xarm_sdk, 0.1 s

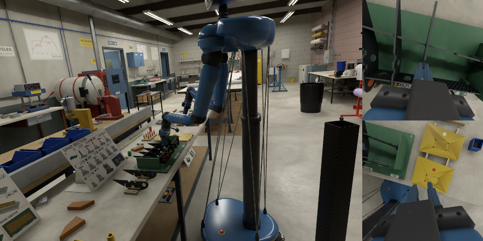R 423 -350 1003, 31 15 -94, 43 -90 0, 26. L 506 -15 861, 21 0 -98, 0 -100 0, 4. Base. Camera -81 1411 1434, 28 -93 -25, -96 -27 -9
right.set_servo_cartesian([422.9, -349.7, 1002.7, -180.0, -19.9, 25.5])
right.set_gripper_position(234)
left.set_servo_cartesian([506.4, -15.4, 861.5, -179.8, -12.1, 0.1])
left.set_gripper_position(32)
base.move(0.0, 0.0, 0.0)

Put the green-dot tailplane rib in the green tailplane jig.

right.set_servo_cartesian([423.1, -349.8, 1002.5, -179.9, -19.9, 25.4])
left.set_servo_cartesian([506.0, -16.3, 852.2, -179.9, -12.1, 0.1])
left.set_gripper_position(0)
base.move(0.0, 0.1, 0.0)
